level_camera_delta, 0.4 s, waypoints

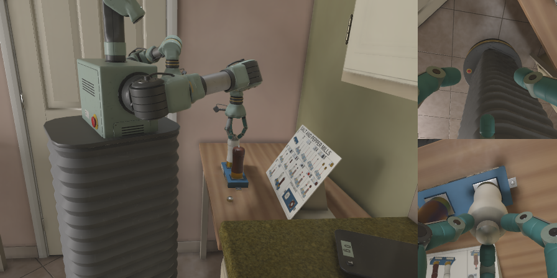R 132 420 1290, 0 100 0, 65 0 76, 33, tips 0 -24 147, 21 13 146, -21 12 147. L -153 279 1319, 0 100 0, 100 0 0, 65, tips 0 40 146, 35 -20 146, -35 -20 146. Base. Camera 605, 1 33 95, 100 -4 0

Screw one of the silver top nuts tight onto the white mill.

R500499500500492500501t500500500i500500500m500500500 L500500500500500500501t500500500i500500500m499500500 B500500500
